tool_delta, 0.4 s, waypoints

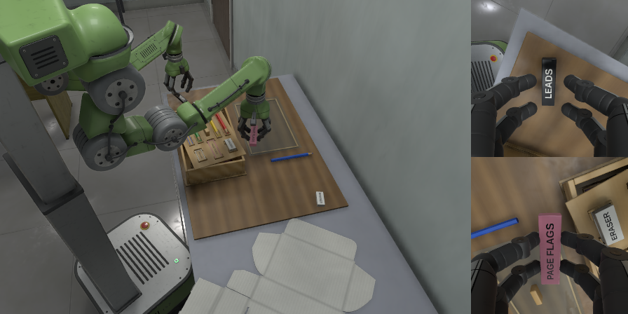R 62 831 852, 1 100 0, -100 1 8, 18, tips 18 -16 147, 18 18 146, -18 18 146, -18 -17 146. L -233 906 1193, 0 100 0, 78 0 63, 29, tips 19 23 147, 18 -22 147, -18 -22 147, -18 23 147. Base. Camera 964, 0 74 67, 100 0 0

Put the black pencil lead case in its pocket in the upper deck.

R517600500499500457485t500511496i500485494m500486495r500513495 L500500500500500500501i500500500m500500500r500500500 B500500500
